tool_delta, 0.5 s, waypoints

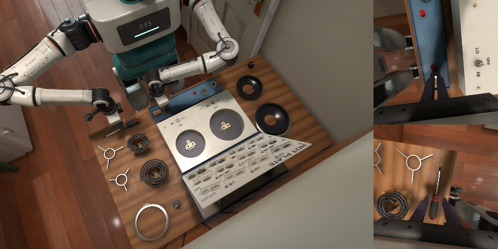R -330 971 397, 0 100 0, -47 0 88, 44. L -140 990 491, 0 100 0, 48 0 -88, 8. Base. Camera 1809, -1 93 38, 100 1 0

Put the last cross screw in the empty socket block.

L552549442500500452497 B500500500
